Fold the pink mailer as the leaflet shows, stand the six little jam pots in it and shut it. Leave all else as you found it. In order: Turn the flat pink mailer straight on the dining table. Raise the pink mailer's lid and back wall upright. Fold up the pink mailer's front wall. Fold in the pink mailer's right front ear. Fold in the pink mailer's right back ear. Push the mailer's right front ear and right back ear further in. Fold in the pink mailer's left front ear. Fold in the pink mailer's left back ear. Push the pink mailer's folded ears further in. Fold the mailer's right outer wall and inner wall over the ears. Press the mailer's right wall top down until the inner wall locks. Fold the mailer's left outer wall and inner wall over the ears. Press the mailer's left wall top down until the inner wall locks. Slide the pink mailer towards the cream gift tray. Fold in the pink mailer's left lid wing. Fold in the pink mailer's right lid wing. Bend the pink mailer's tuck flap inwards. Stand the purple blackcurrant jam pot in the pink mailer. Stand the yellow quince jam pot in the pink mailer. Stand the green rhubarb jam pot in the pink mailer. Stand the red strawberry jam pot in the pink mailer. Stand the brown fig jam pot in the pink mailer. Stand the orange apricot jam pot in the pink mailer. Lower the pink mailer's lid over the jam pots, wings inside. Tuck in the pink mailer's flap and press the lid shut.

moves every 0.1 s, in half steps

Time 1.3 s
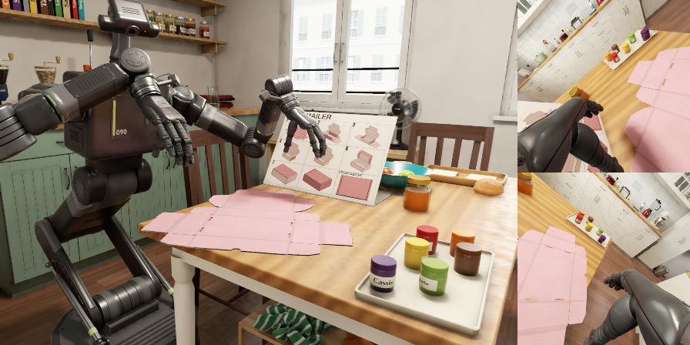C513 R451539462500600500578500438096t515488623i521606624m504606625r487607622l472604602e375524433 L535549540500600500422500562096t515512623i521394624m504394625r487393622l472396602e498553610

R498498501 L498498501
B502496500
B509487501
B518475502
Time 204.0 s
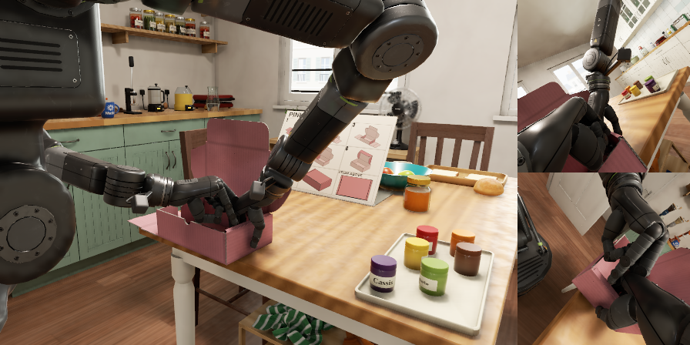C513 R497582439511598514413502550006t515538624i521560625m504557624r488556621l473557609e539482371 L488567433563576516426565481000t521456580i517452625m506456574r490460566l478461560e370533456

Rt499501499
Rm500499500r500501501 L500508500
Rt500501500
hold
Rt500501500m500499500r500499500
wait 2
Rt500501500i500499500r500501500 L498504499
Rt500500501i500501500m500500499 L498502499
Rt500501500i500500499m500500499
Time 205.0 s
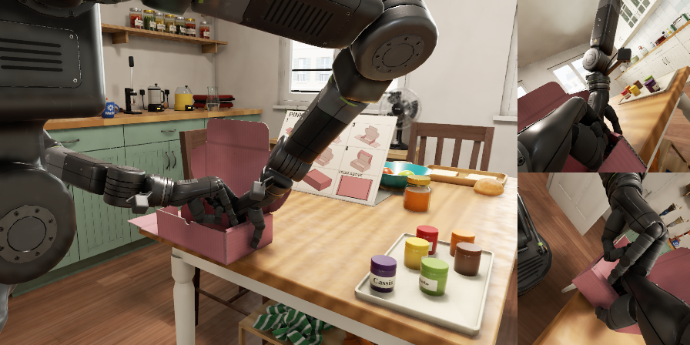C513 R497582439511598514413502550008t515537624i521561626m504558624r488557622l473557609e539482371 L488567433562576516426565481000t521456580i517452625m506457574r490460566l478461560e370533456

Rt500500499i500499500m500499500 L500500500
Rt500501499i500499500m500499500
hold
hold
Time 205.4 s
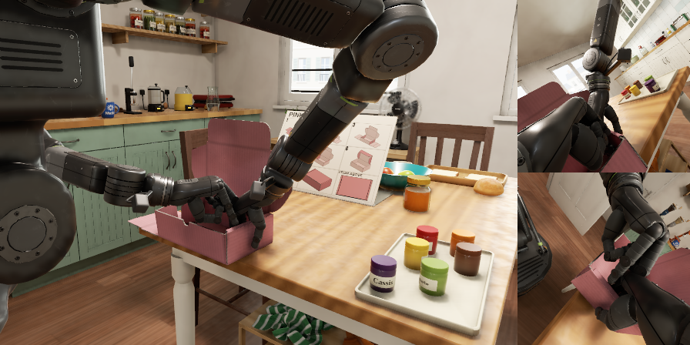C513 R497582439511598514413502550009t515536624i521561625m504558624r488557622l473557609e539482371 L488567433562577516426564481000t521456580i517452625m506457574r490460566l478461560e370533456

hold
Ri500499500 L498504499
Rt500503500 L498508499
L498512499
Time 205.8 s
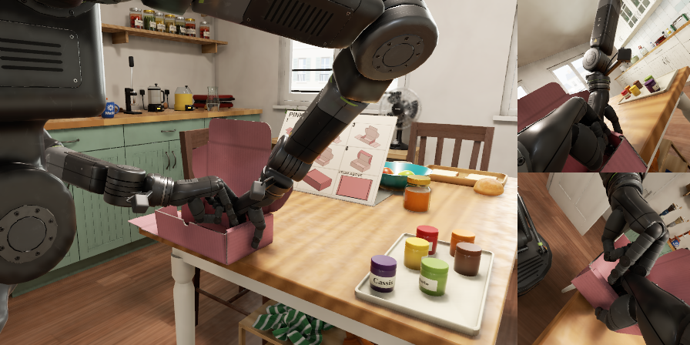C513 R497582439511598514413502550009t515536624i521561626m504558624r488557622l473557609e539482371 L488568433562576516426564481000t521456580i517452625m506457574r490460566l478461560e370533456

L500512500
Rt500503499i500498500m500499500
hold
Ri500498499
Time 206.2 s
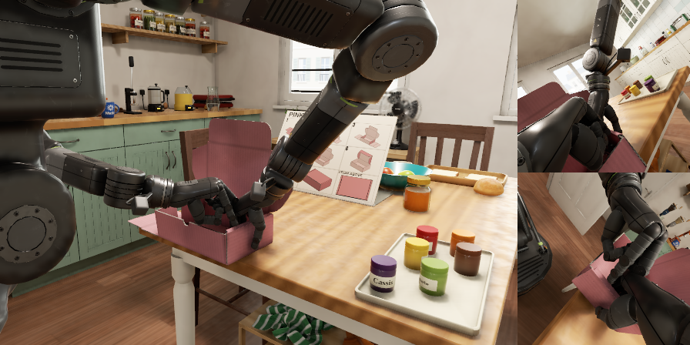C513 R497582439511598514413503550007t515537624i522560626m504558625r488557622l473557609e539482371 L488568433563576516426565481000t521456580i517452625m506457574r490460566l478461560e370533456

hold
hold
hold
Rt500502499 L498512499
L498516499
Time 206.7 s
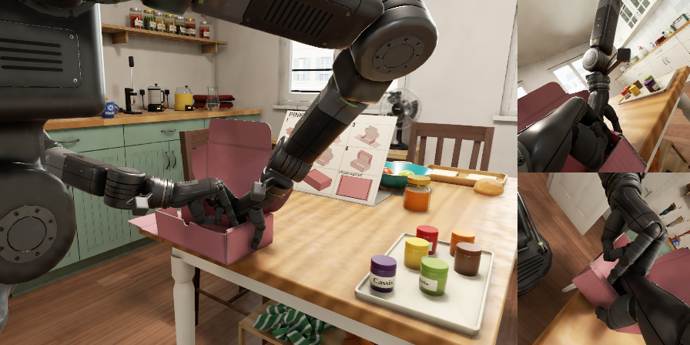C513 R497582439511598514413503550007t515537624i522560625m504558625r488557622l473557609e539483371 L488568433563576517426565481000t521456580i517452625m506456574r490460566l478461560e370533456

Rm500499499 L500518500
L500520500
hold
Rt500502499 L499520502
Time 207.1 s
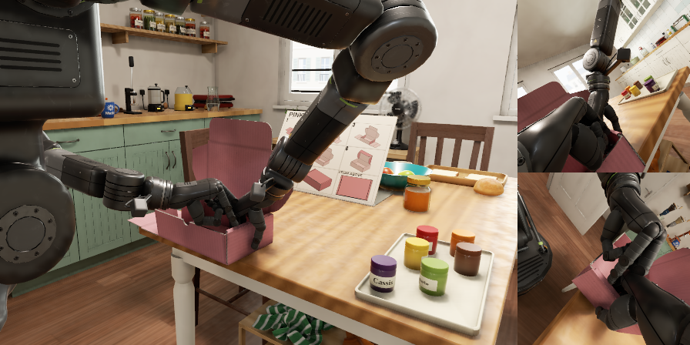C513 R497582439511598514413503550007t515537624i522560625m504557624r488557622l473557609e539483371 L488568433563576516427566481000t521456580i517451625m506456574r490460566l478461560e370534455

hold
hold
Ri499499500m501499500 Li500503499
Rt500500499i499502500m501501500r500502500l500502500 L501516502
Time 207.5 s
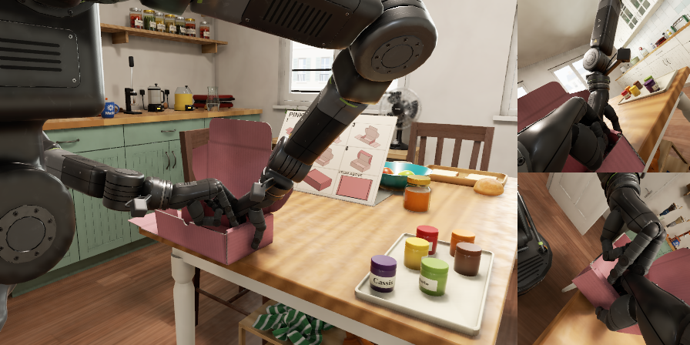C513 R497582439511598514413503550007t515537623i521560625m504557624r488558622l473557609e539483371 L488569433563575516427566481000t521456580i517451625m506456574r490460566l478461560e370534455

Rt500499500m500502500 L501508502i501503499
Rm500502500 L501502502
L501498502i501504499
Ri501500500 L500494500
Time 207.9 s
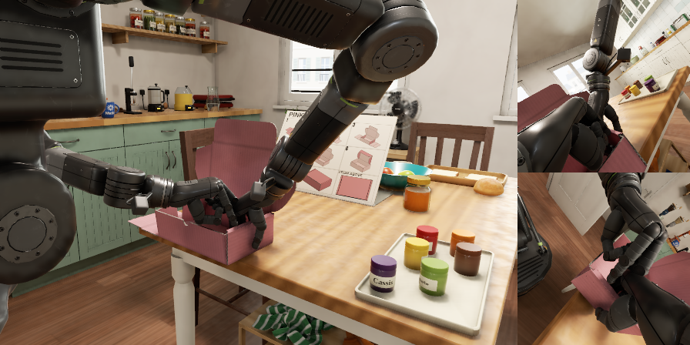C513 R497582439511598514413502550012t515535624i521563625m504560624r488559622l473559609e539483371 L488568433563576516426565481000t521456580i518453624m506457574r490460566l478461560e370533456

L500490500
Rt500501500 L500490500i499499500
Rm499499500 L500492500
Rt500502500 L498494499500500500500m499499501
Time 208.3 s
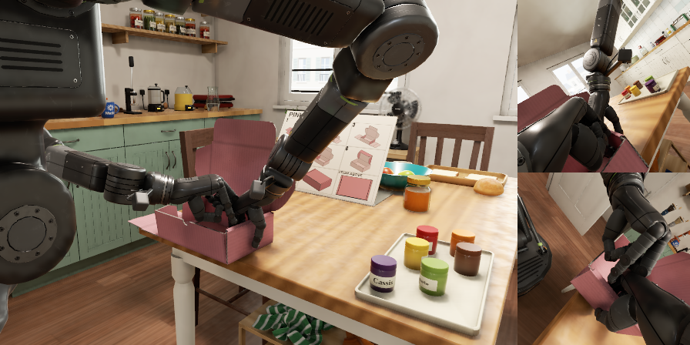C513 R497581439511598514413502550013t515534624i522563626m504560625r488559622l473559609e539482371 L488567433562577516426564481000t521456580i518455624m506457574r490460566l478461560e370533457

Ri500498500 Lm500499501
Ri500498499
hold
Rm500499499
Rt500503499
Ri500498500m501499499
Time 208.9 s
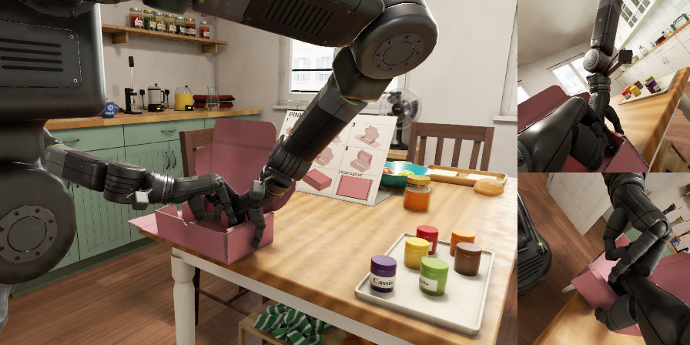C513 R497582439511598514413503550012t515534624i522563625m503560624r488559622l473559609e539482371 L488566433562577516426564481000t521456580i518455624m506456575r490460566l478461560e370533457

hold
Rm501498500
hold
R498496499
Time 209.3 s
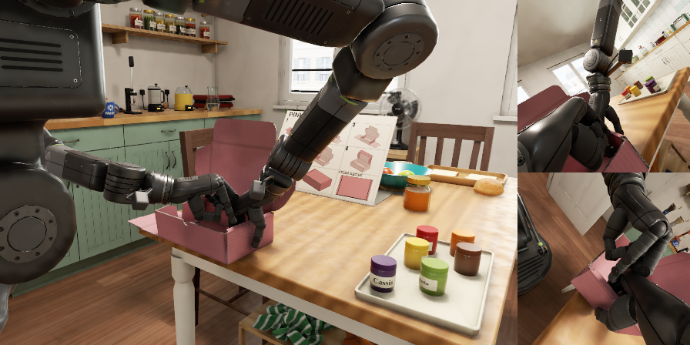C513 R497581439511598514413503550011t515535624i522562625m504559624r488559622l473559609e539482371 L488566433562577516426564481000t521456580i518455624m506456575r490460566l478461560e370533457

hold
Rm499499499
R498498499
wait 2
L501500496
Ri499498500 L504504495
L503506497
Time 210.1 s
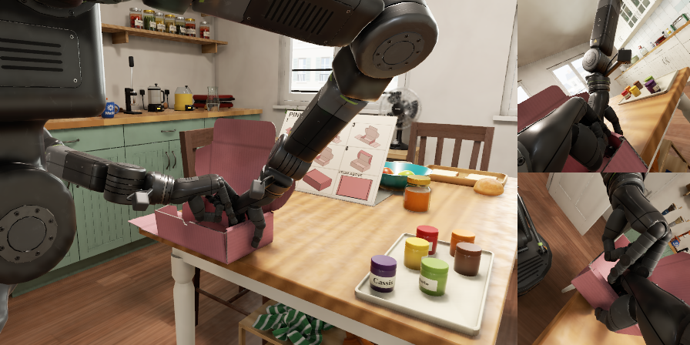C513 R497581439511598514413503550011t515535624i521562625m503559624r488559622l473559609e539482371 L488567432562577516426564481000t521456580i518455624m506456575r490460566l478461560e371533457

Rm501500500 L501508498
Rt500503499i500499499 L500510500
L498510499m500500499
R496494501 L498510499m500501499
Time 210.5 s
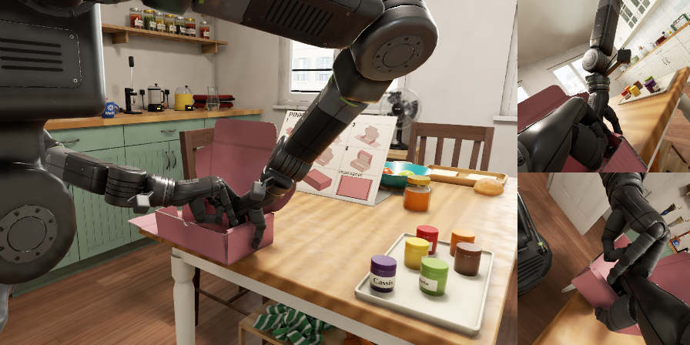C513 R497582439511598514413503550011t515535624i521562625m504559624r488559622l473559609e539482371 L488567432563576516426565481000t521456580i518455624m506456574r490460566l478461560e371533456

hold
Rm499500500
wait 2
Rt500502500m500501501r500498500
Rt501509498i500496499m501499500 Lm500501500
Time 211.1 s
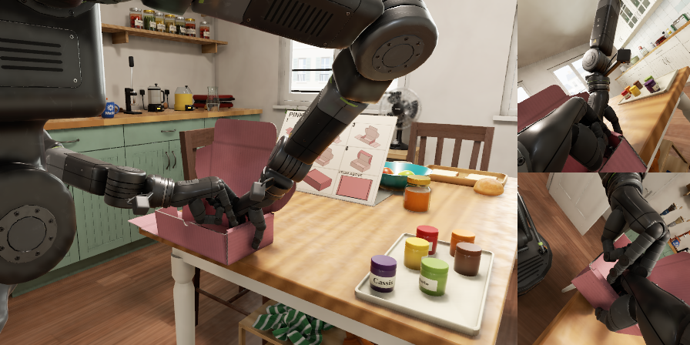C513 R497582439511598514413503550011t515535624i521562625m503560625r488558622l473559609e539482371 L488568432563576517426565481000t521456580i518455624m506456574r490460566l478461560e371533456

Rt502516495i500492498m501497499
Rt502517493i499491497
Rt501514495i499491497m500496499r500498500l500499500 Lm500501500
Rt501511496
Rt501510497 Li500498501
Rt501509497i500494498m500497499r500498499 Li500497501
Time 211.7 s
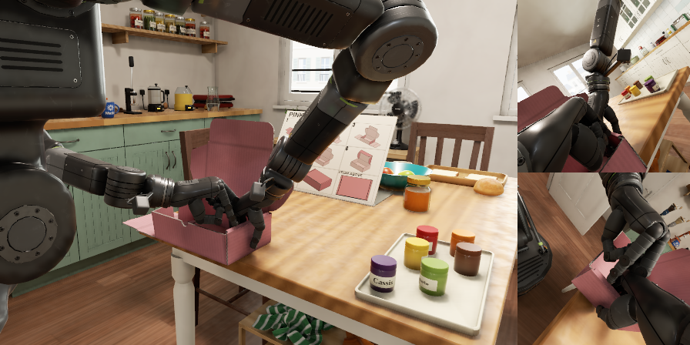C513 R497582439511598514413503549005t515539623i521560625m504558625r488557622l473558609e539482371 L488568432563576517426565481000t521456580i518454624m506457574r490460566l478461560e370533456

Rt501507498i500496499m500498499 L501506498
Rt501505498i500497499m500499499 Li499496501
Rt501503499i500498500m500499500r500499500
Rt501502499i500499500
Rt500501500i500499500m500499500r500499500 Li499496501
R495492503t499500500i500500499m500500499r500501500l500501500 Li499497501
Rt500499500i500501500m500502500r500502500l500502500 Li500498501
R495488503t500499500i500502500m500503500r500503500l500503500 Li500499500
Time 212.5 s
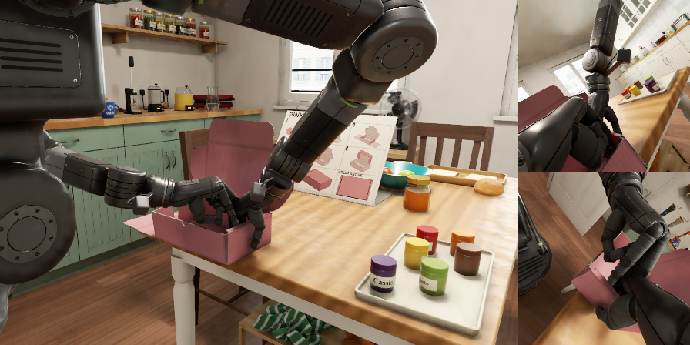C513 R497582439511598514413502549009t515537624i521561625m504559624r488557622l473559609e539483371 L488568433563576517426565481000t521456580i517452625m506457574r490460566l478461560e371533456

R497470503t500498500i500503500m500503500r500503500l500503500
R498450506t500493500i500506500m500505500r500507500l500507500
R500432508t500488500i500509500m500507500r500509499l500511500
R499422510497502503500t500488500i500509500m500507500r500509500
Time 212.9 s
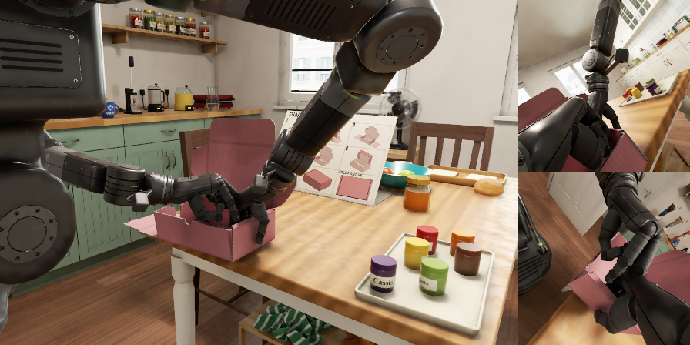C513 R498578440511598514413503550025t515528624i521569625m504566625r488565622l473567609e540479370 L488565432564575517428566482000t521456580i517452624m506455576r490460566l478461560e370533456

R504416509491504508500t500491500i500506500m500505500 Lm500502498
R507418504486504511500i500501500
R524456495487504509500t500501500i500499500m500500501 Lm500500499
R527482493490504507500t500504500i500496500m500499500 Li499497501
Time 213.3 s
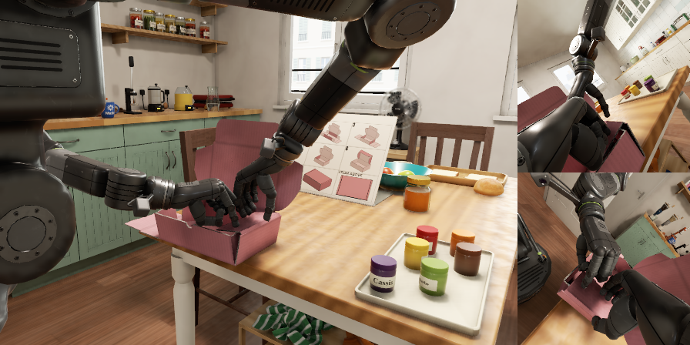C513 R500565440505600507414501552037t515520624i521574625m504571625r488570622l473572609e541473367 L488568432563576517426565481000t521456580i517452624m506457574r490460566l478461560e371534455

R517496492t500502500i500498500m501500500 Lm500499500
Rt501514498i500494499m500496499
R500500500t500501500i500499500m500499500
Rt500507499i500496500m500498500
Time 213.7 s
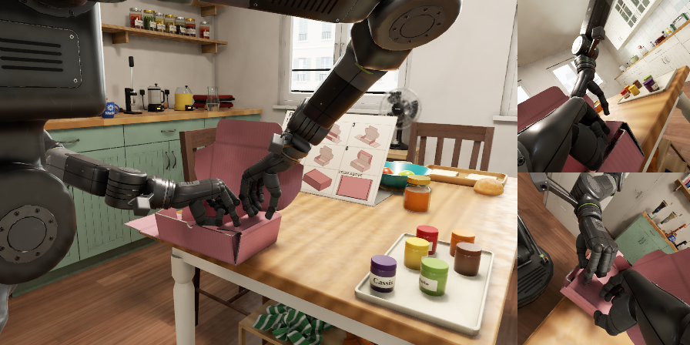C513 R503565439503600504415501553024t516529623i521569625m504568625r488570622l473572609e542474365 L488569432562577516426564481000t521456580i517449625m506456574r490460566l478461560e371533456

Rt499495501i500500501m500501501
R498500499507498504500t500490501i500506500m500507500r500506500l500506500
R501506498518492511500t500486501i500510500m500510500r500509500l500509500 Li500501500
R506510495528490519500
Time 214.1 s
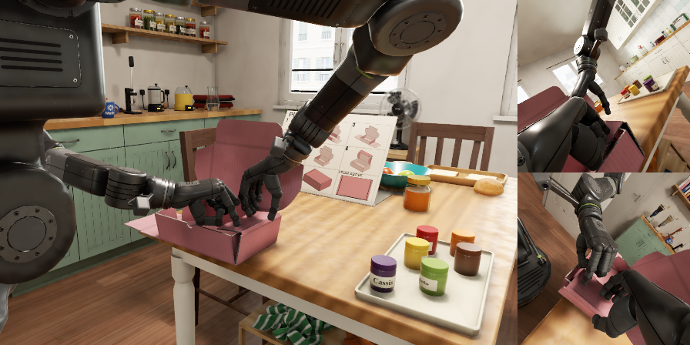C513 R502565440500600509414495551040t515520624i521574625m504575625r487575622l473577609e542477363 L488569432562577516426564481000t521456580i517449625m506456574r490460566l478461560e371533456

R510514495531488522500i500504500 Li501503499
R509516496531488522500 Li501506498
R502518501530488519500 Li501506498
R494520505521492513500 L494488498i501505498
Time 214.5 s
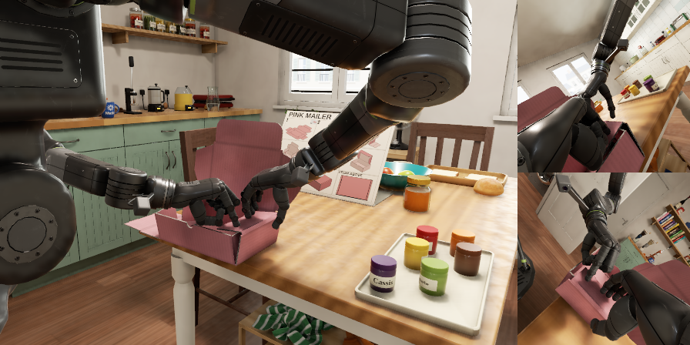C513 R504568440485595528412474541048t515515625i521578625m504578625r487579622l473581609e542492352 L489568432562577516426564481000t521456580i517451625m506456574r490460566l478461560e371533456

R485524510510496503500 L485470495i501505498
R475524515496500491500 L465454498500498500500i501505498
R473526515486504477500 L442448506500494500500i500499500
R475526514478506469500 L423450515500492500500i499498501
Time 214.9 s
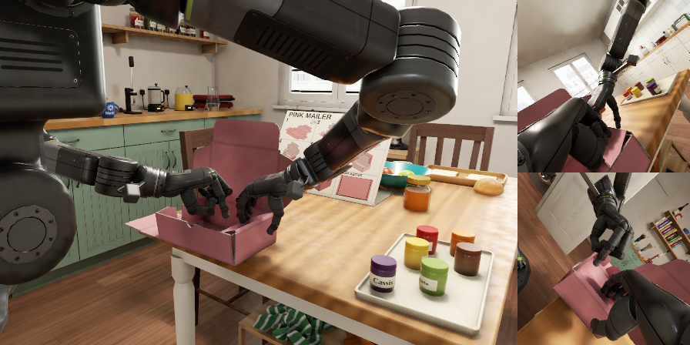C513 R500573442488595529411476540049t515515625i521579625m504578625r487579622l473581609e540494356 L483561432562577517426564480000t521456580i518457623m506456574r490460566l478461560e366531458

R481524509477508466500 L408454521500492500500
R488518505483506474500 L412464530499504502500i500498501
R496510501490504485500 L429482542498520506500i500498501
Ri501499500 L454498549495534509500
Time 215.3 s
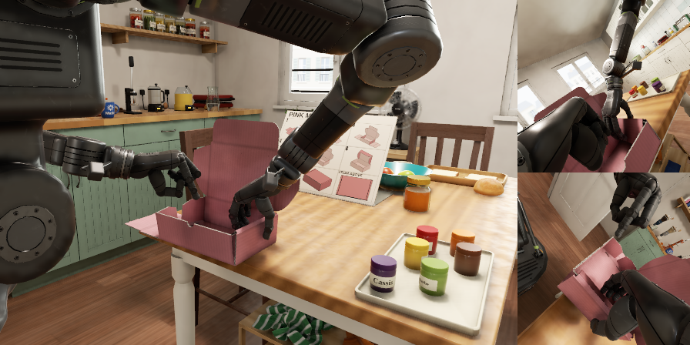C513 R498577443505598518411497545049t515515625i521578625m504578625r487579622l473581609e540484368 L467555438561578516425563481000t521456580i518453624m506456574r490460566l478461560e350521464

L469508549495540511500
L476512547495540511500
L478512548495540509500
L478512548495540509500
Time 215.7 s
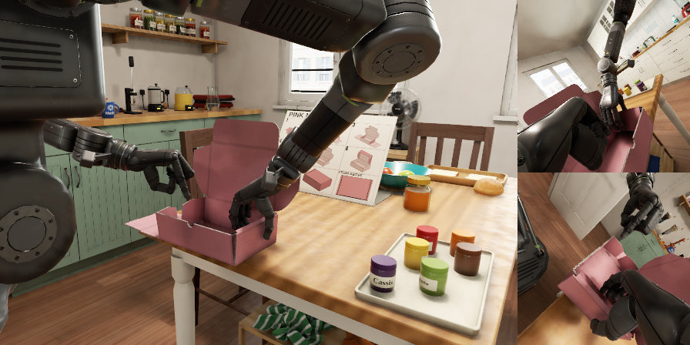C513 R499577443506598517411498545049t515515624i522578625m504578625r487579622l473581609e540484368 L461557446557582498418557500000t521456580i518453624m506456574r490460566l478461560e343507471

L478510548495542509500
L478510546495540509500e499482510
Ri499499501 L478512546497540512500e505494506
L476514545497540512500e517502507
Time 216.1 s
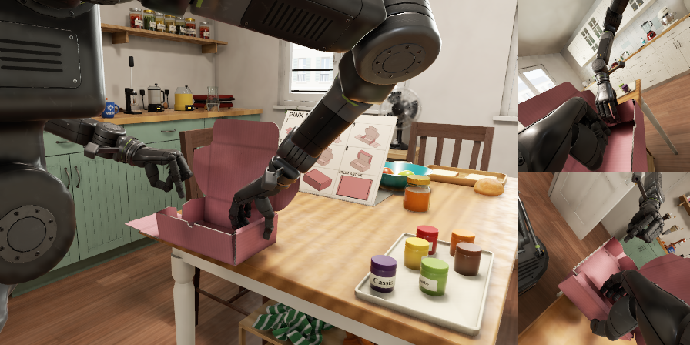C513 R498577443506598517411498545049t515515624i521578625m504578625r487579622l473581609e540484368 L457560455549585481417552521000t521456580i518453624m506456574r490460566l478461560e342503473

L479512544497542512500
Ri500499500 L479512544495540509500
L482510541495538509500
Ri500499499 L485508531496530507500
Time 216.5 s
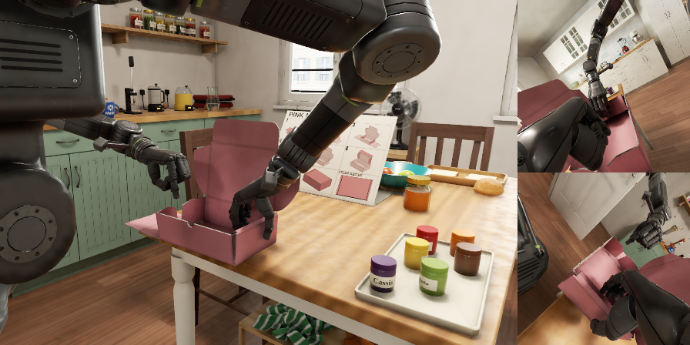C513 R498577443506598517411498545049t515515624i521578626m504578625r487579622l473581609e540484368 L452563464537587467422548541000t521456580i518453624m506456574r490460566l478461560e348504476

L492502514
Ri500500499
hold
hold
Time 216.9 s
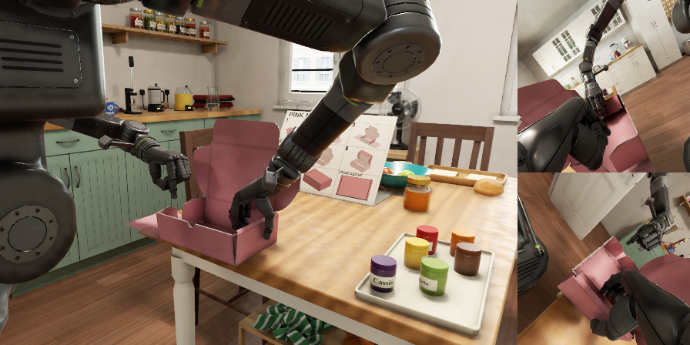C513 R499577443506598517411498545049t515515624i521578625m504578625r487579622l473581609e540484368 L451563466533587464425547546000t521456580i518453624m506456574r490460566l478461560e351504476

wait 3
Ri500500501
R501498496
hold
Ri501499500
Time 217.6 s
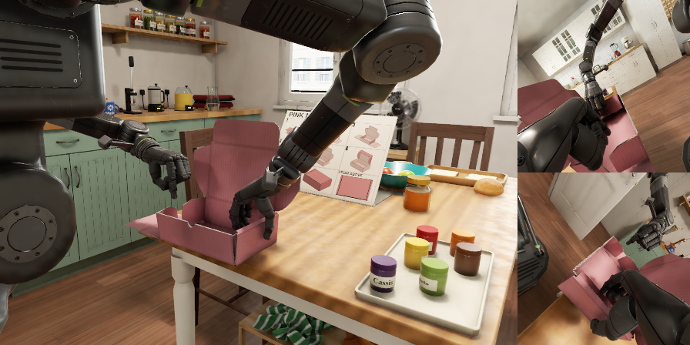C513 R499577443506598517411498545049t515515624i521579626m504578625r487579622l473581609e540484368 L451563466533587464425547546000t521456580i518453624m506456574r490460566l478461560e351504476

hold
R501500498t500503500m500497500r500497500l500498500
R504504495499502498500t500509500i500499500m500492500r500491500l500492500
R507508490497504495500t500512500m500488500r500488500l500488500
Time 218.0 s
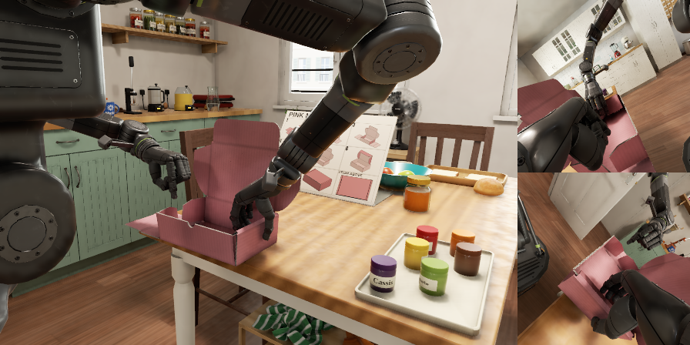C513 R499578443507598517411499546041t515520625i522578626m504573625r487573622l473575609e540484368 L451563466533587464425547546000t521456580i518453624m506456574r490460566l478461560e351504476

R510508488497506495500t500512500m500488500r500489500l500489500
R510508488497506495500t500504499i499496499m500499499r500499500l500499500
R509504492t501503498i499495499
R504502495499502498500t501508498i500490499m500497499r500501500l500501500
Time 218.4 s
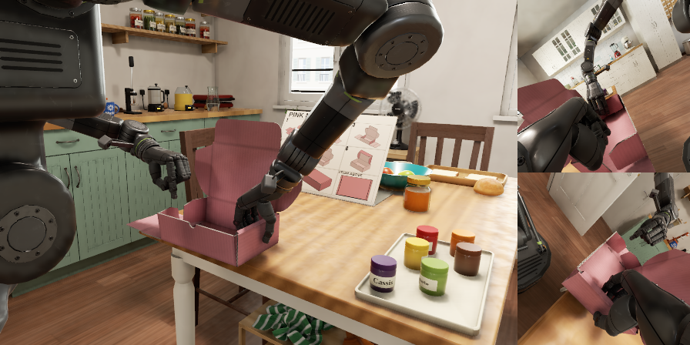C513 R501579441510598515413502549030t515528623i521574625m504570625r487569622l473571609e540482369 L451563466533587464425547546000t521456580i518453624m506456574r490460566l478461560e351504476

Rr500496500l499496500
hold
Rt500507498i500496499m500497499r500497500l500496500
Rt501508498i500495499m500497499r500498500
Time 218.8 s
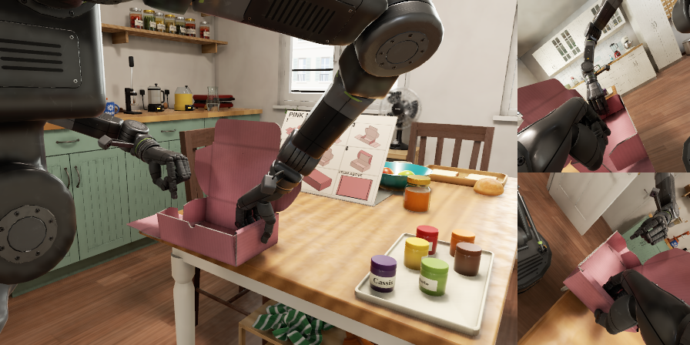C513 R501579441510598514413502549019t515533623i521568625m504566625r487564622l472566609e540481369 L451563466533587464425547546000t521456580i518453624m506456574r490460566l478461560e351504476

Rt501508498m500496499l500498500
R498498499t501507498i499494499m500496499r500498500
Rt500507498i499494499m500496499l500499500
Rt500508498i500494499m500496499r500498500l500498500
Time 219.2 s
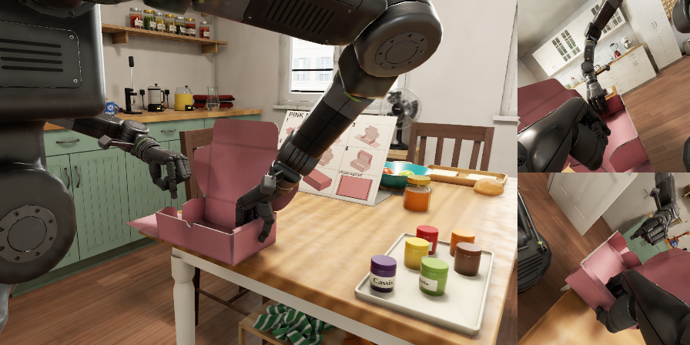C513 R501579441510598514413502549011t515537622i521564624m504562624r487562622l472564609e540481369 L451563466533587464425547546000t521456580i518453624m506456574r490460566l478461560e351504476

Rt501509498i500494499m500496499
Rt501509497i500494499m500496499r500498500l500498500
Rt501509497i500493498m500495499r500498500l500498500
Rt501510497i500492498m501494499r500498500l500498500
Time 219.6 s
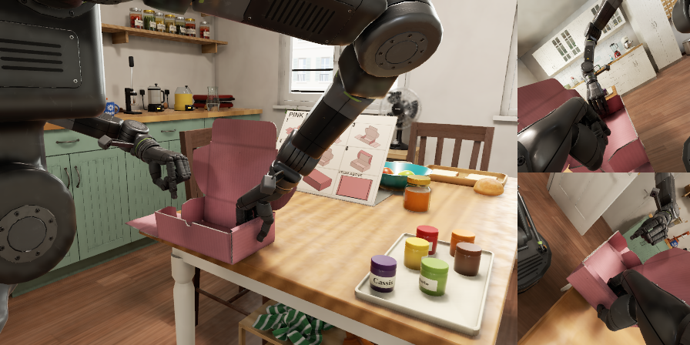C513 R501579441510598514413502549005t515541621i521562624m504560624r488560622l473562609e540481369 L451563466533587464425547546000t521456580i518453624m506456574r490460566l478461560e351504476

Rt501505499i499494499m501497500r500498500l500498500
Rt501504499i499495499m500497499l500498500 Lt502498501i500498501m500500501
Rt501505499m500496499r500498500l500498500 Lt513487507i498470505m500501515r500501507l500500501
Ri500494498l500498500 Lt526473508i499438498m498471546r499492533l500502513
Rt501506498r500498499 Lt530462502i504420477m497419543r495451553l492479540
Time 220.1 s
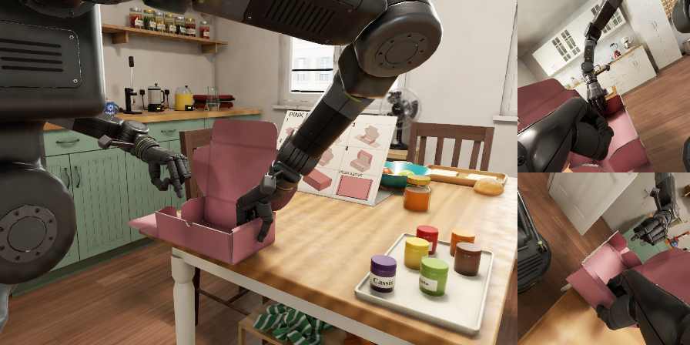C513 R501579441510598514413502549005t515540622i521561625m504559625r487558622l473559609e540481369 L451563466533587464425547546000t535443588i516421629m505454597r489461579l478462564e351504476

Rt501507497m500495498l500499500 Lt523459490i508438471m499399511r494407530l482436537
Lt509466483i509467477m501428484r494411497l481420509
Rt501507498i500495499r500498499 Lt501481487i506487488m501471483l490442485
Lt498492492m500490491r499484488l499480488
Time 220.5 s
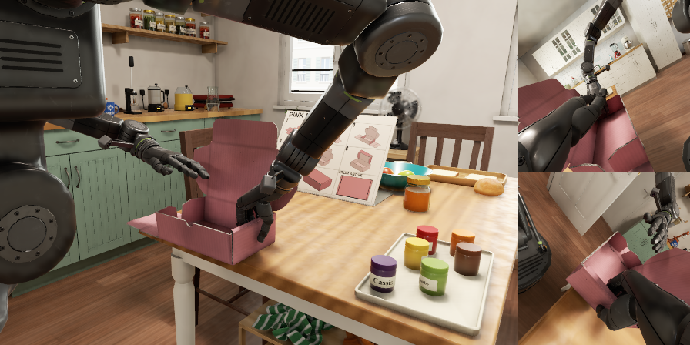C513 R501579441510598514413502549005t515540622i521561625m504559625r487557621l473558609e540481369 L451563466533587464425547546026t559399575i525363604m504353608r483363605l459385592e351504476

Lt497497499i502495495m500494494r500494494l501493493
Rt500504499i500498499m500498499r500499500 L500512500499502502500t498498499i501495494m500495495r500496496l501496496
R498496499t500500499i500500499m500501500r500501500 L501536502494502505500t498499501r500496497
Rt500499500i500501500l500501500 L503562505491502508500
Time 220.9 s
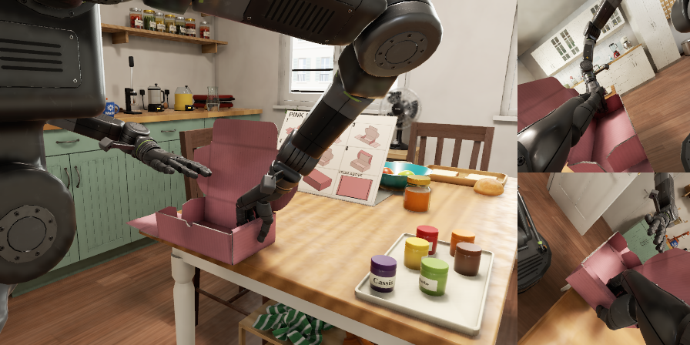C513 R501579441510598514413502549007t515539623i521561625m504559625r487557622l473558609e540481369 L451566466531587463424547546028t556396573i526359600m504346602r482356598l460378586e353505476

R498498499 L504576507489502509500t500501501e550538494
R498498499 L504574507490502507500t501501500e552536492
L503562505492502506500t500501500e547534489
Rt500502499 L500546500494502505500t500499500e534532485
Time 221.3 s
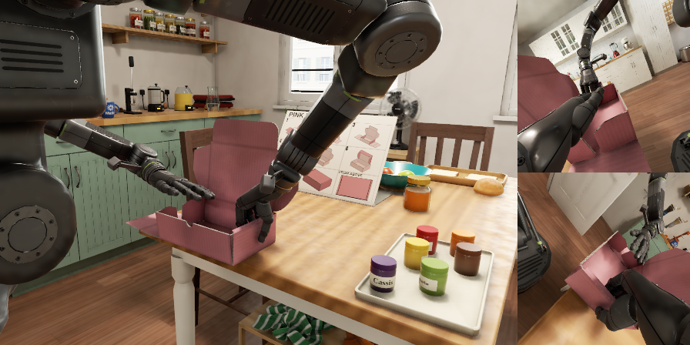C513 R501579441510598514413502549010t516536623i521563625m504560625r487558621l473559609e540481370 L452580467526586456423546544029t556396574i526359601m504346601r482355598l461377585e362513474

L499534498496500505500e521528485
Rt500503498i500498499 L497522497497500503500
Rt500504499m500498499 L497516497
Rt500504499 L497510495
